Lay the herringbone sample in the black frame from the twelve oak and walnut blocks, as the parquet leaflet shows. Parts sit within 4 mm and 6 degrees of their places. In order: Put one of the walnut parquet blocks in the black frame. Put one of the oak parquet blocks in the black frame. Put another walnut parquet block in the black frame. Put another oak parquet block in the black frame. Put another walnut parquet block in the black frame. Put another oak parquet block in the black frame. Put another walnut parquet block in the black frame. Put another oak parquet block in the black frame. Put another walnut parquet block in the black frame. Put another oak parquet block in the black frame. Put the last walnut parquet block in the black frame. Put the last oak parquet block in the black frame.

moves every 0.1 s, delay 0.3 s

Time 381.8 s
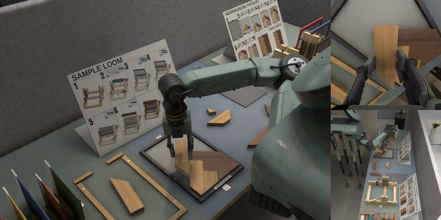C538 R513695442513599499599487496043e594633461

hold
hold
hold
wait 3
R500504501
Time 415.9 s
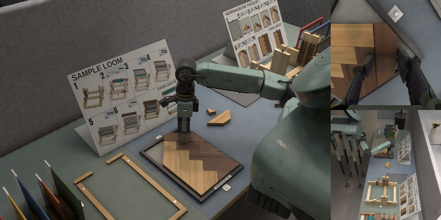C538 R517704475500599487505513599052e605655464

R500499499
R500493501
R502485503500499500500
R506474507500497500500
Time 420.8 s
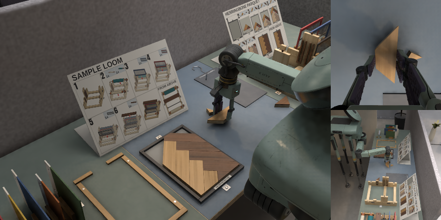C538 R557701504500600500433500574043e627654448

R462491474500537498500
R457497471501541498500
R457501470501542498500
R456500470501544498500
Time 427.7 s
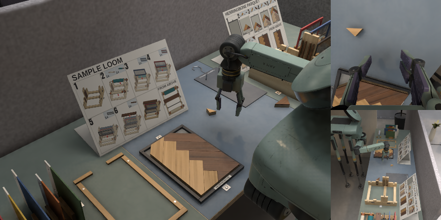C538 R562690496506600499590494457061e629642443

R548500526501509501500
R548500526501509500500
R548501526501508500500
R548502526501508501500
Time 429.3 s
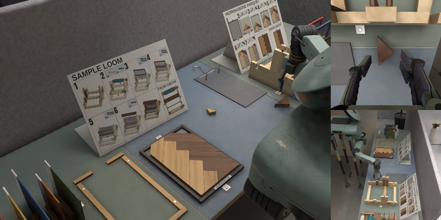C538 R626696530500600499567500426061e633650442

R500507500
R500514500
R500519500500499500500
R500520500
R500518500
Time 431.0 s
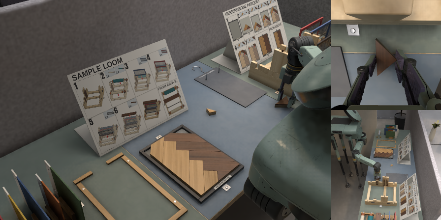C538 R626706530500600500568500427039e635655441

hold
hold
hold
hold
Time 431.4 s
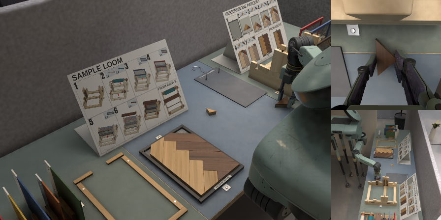C538 R626706530500600500568500427038e635655441

R500492500
R499483500
R496470498500498500500
R491463496500495500500
R480468492499487500500
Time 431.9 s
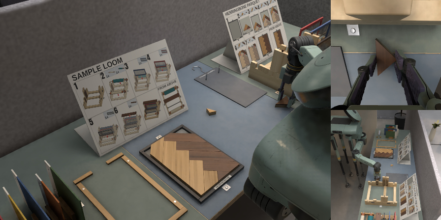C538 R626705530500600500568500427038e635655441

R467481487498480500500
R458492484498475500500e502499497
R452496481498472501500
R450499481498471502500e499496499
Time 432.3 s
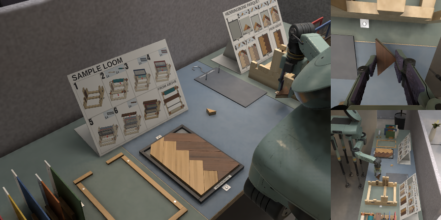C538 R621692528500600500575500434038e633648441

R449501480498470502500e496489500
R450501480498470502500
R450500481498470502500
R450500481498470502500
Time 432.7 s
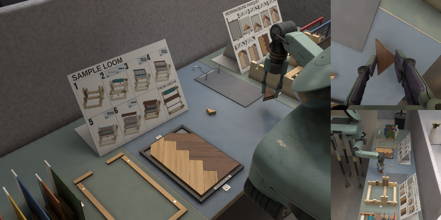C538 R604689522500600498593499463038e634646440

R449501480498470502500
R450500481498471502500
R449500481498470503500
R450500481498470503500e481491514
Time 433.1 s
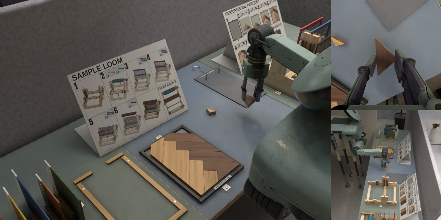C538 R580690512500600495599500513038e631645442

R451500481498471503500e479489514
R450500480498471503500
R449501480498470503500
R450504481498470503500
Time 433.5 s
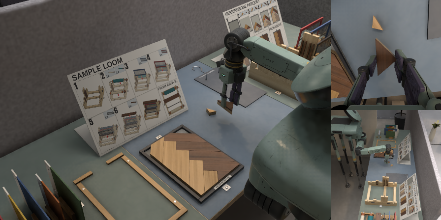C538 R558690504500600493583504555038e624644448

R451506481498469504500
R456511482498471504500
R460514484498472504500
R470514488499478503500
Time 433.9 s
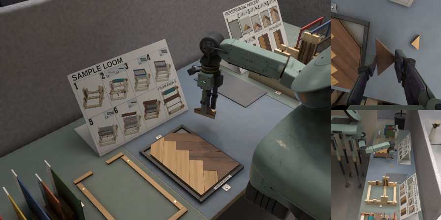C538 R536690495500599490551509586038e613644456

R479513492500484503500
R489508496500491502500
R495503498
hold
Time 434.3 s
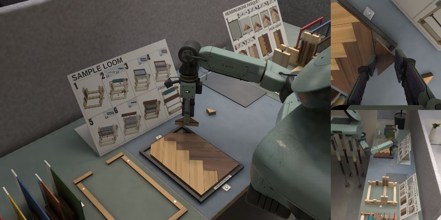C538 R520696489500599487513513598038e603649463

R500500500500500500500
hold
hold
R500500500
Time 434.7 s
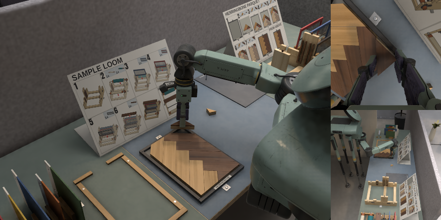C538 R516698487499599487505513599038e601651465

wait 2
R500504499
R499509498
R499509498
R500507499
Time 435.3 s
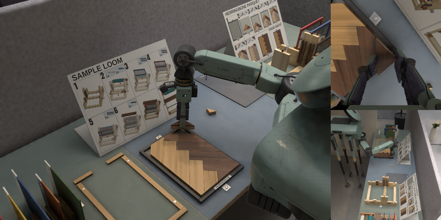C538 R516698487499599487504513599038e601651465

R500504499
R500502498
R500502498
R500503499
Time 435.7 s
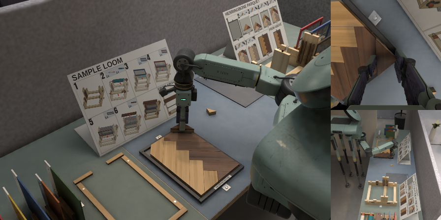C538 R516702487499599487504513599038e601653465

R500504500
R500505500
R500504500
R500503500
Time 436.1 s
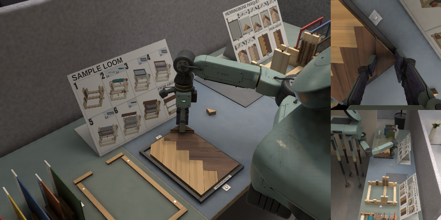C538 R516703486499599487504513599038e601653465

hold
hold
hold
R500500500500500500513
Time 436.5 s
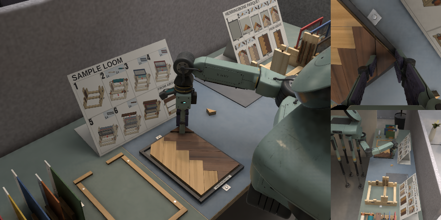C538 R516704486499599487504513599038e601654465

hold
hold
hold
hold
hold
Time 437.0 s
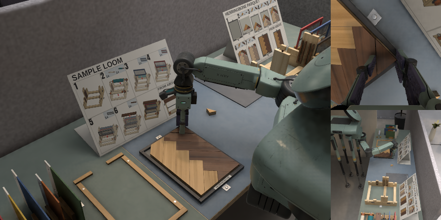C538 R516704486499599487504513599042e601654465

R500496501
R501488501
R504478503500501500500
R508468507501503500500
R516469516502506499488
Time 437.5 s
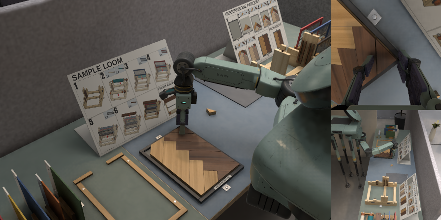C538 R516704486499599487504513599051e601654465

R526480525503509499500
R534492533504512498500
R537500536504515498500
R537505536504515499500
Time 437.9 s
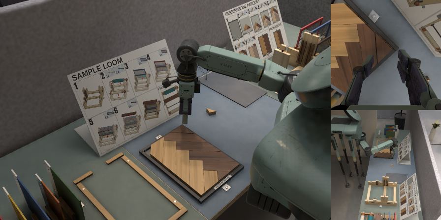C538 R519693489499599488507512599051e603648463

R536509535505515499500
R532511530505513499500
R523511522504510499500
R514508514503507499500
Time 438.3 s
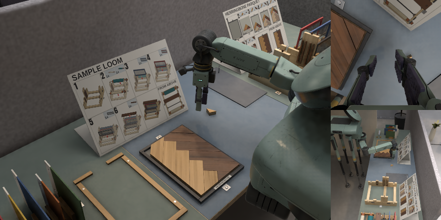C538 R535691504499600494529506596039e610647459

R507505507
hold
R500500500
hold
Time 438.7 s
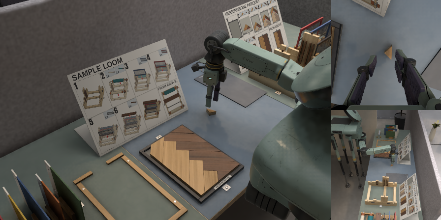C538 R546695515500600500544500590039e614648457

hold
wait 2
R500507500
R500515500
R500520500
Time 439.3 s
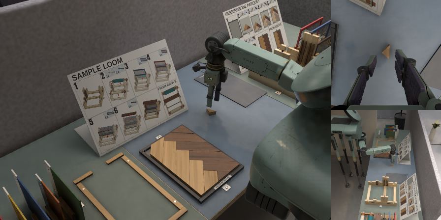C538 R546695515500600500544500590039e614648457

R500520500
R500517500
R500514500
R500508500
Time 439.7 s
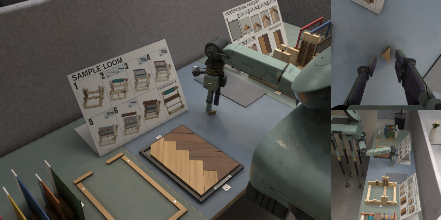C538 R546702515500600500544500590039e615651457

hold
hold
R500499500500500501469
hold
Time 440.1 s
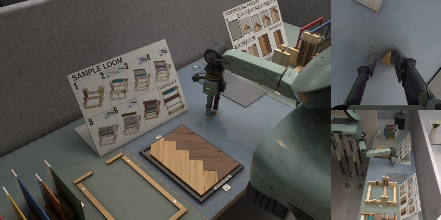C538 R546707515500600500544500590039e615653458

hold
hold
hold
hold
hold
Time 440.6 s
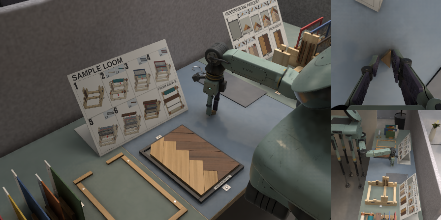C538 R546706515499600500544500590024e616654457

hold
hold
hold
R500493500
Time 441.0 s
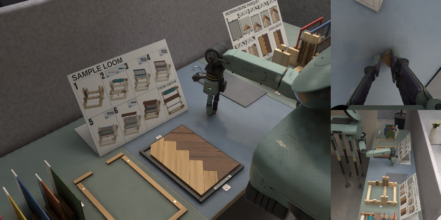C538 R546706515500600500544500590020e616654457

R500483499
R497469497500502499500
R493462494500504499500
R483468485500508499500
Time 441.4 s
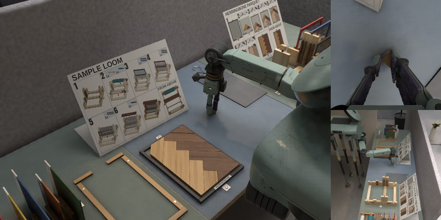C538 R546706515499600500544500590020e615653457

R473480476500513498500
R464491469500517498500
R461498466500520498500
R460500465500520498500
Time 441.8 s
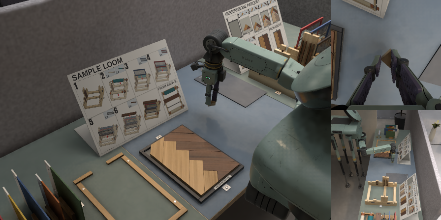C538 R544693513500600501548499588020e613645457

R459500465500520498500
R459500464500521498500
R460500464500521498500
R460500464501520498500e468490507
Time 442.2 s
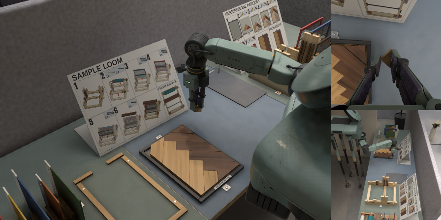C538 R527690498504600501572496570020e605639459

R460501464501520498500e466499510
R460503465502521498500e464504511
R461506466502521498500e462499507
R463510468502520498500e462497504
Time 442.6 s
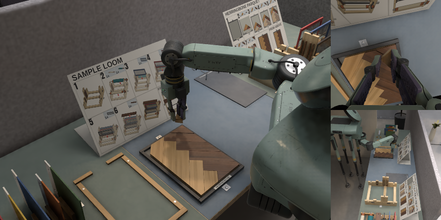C538 R509690482508600500589493545020e592633462

R466513471502519499500e464504505
R472514476501517499500e470513507
R482513484501512499500e479512505
R490509491501507500500
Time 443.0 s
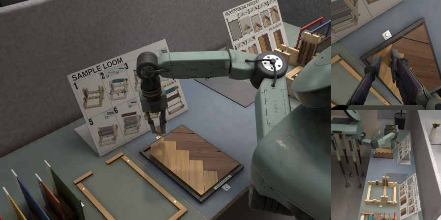C538 R492692467512599500598488515020e575633465

R496503497
R499500499500501500500
hold
hold
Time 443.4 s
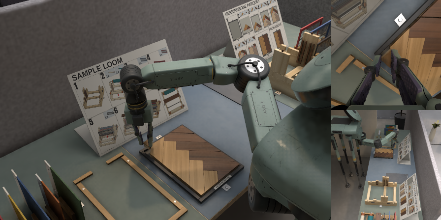C538 R483698460513599500599487496020e565637467

hold
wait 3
R500505500
R500509500
R500509500
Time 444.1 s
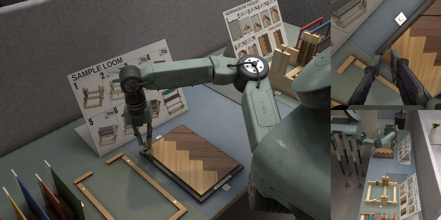C538 R483698459513599500599487496020e565637467

R501507500
R502505500
R502503500
R501502500
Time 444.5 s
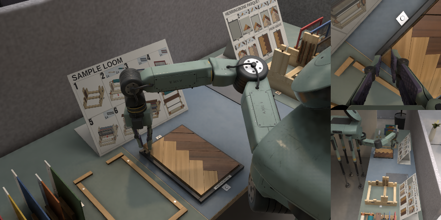C538 R483701459513599500599487496020e565638467

R501502500
R500504501
R500505501
R500504500
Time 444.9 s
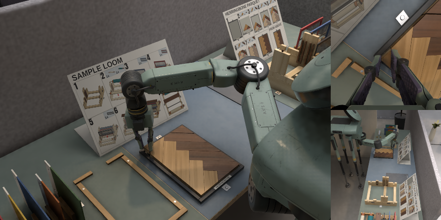C538 R484702459513599500599487496020e566639468

R500503500
hold
hold
hold
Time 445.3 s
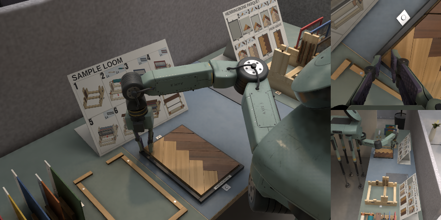C538 R484704460513599500599487496020e566639468

R500500499500500500510
R500500500500500500509
hold
hold
R500495500500500500531
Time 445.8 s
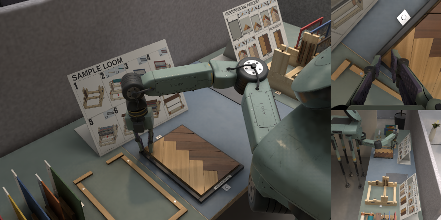C538 R484704459513599500599487496022e565640468

R500485499
R504472500
R510459503500500501500
R522454505500500502500
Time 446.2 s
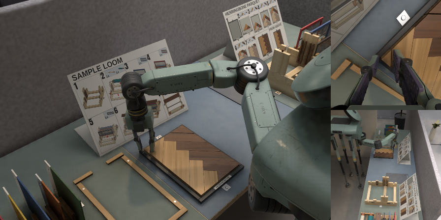C538 R484703460513599500599487496030e566639468

R536459507499500504500
R545466510499500504500
R548469511500500504500e552498488
R549470511500500504500
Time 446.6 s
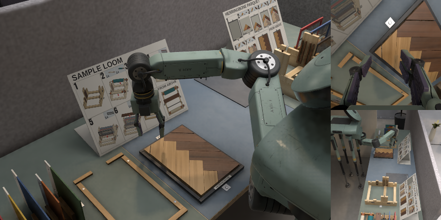C538 R490685461511599500599489496060e571632465

R547472510500500504500
R542475509500500503500
R530482507500500502500
R519489504499500501500
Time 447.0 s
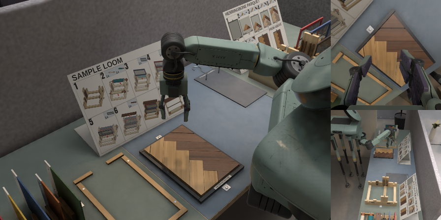C538 R511672466503600500600497496060e594630460

R509495502
R503499501
hold
hold
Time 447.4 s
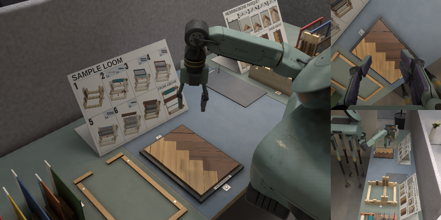C538 R522665468500600500600500496060e607631454

hold
hold
hold
hold
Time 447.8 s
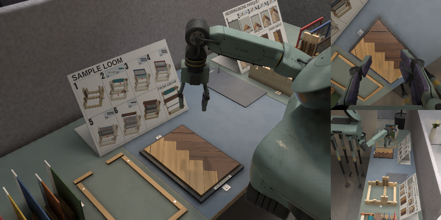C538 R523665468500600500600500496060e608631454

hold
hold
hold
hold
